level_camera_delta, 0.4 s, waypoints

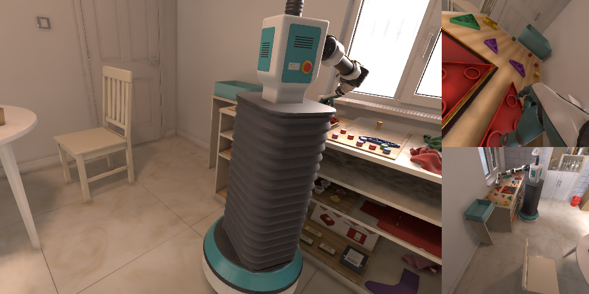R 749 349 1570, -2 100 1, -68 -2 74, 57, tips 15 -2 124, 15 96 125, 6 44 74, -10 40 66, -21 39 60. Base. Camera 1215, 3 40 92, 100 -7 0

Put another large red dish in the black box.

R499539499500501500499t500499500m500500499r500500500l500500500 B500500500
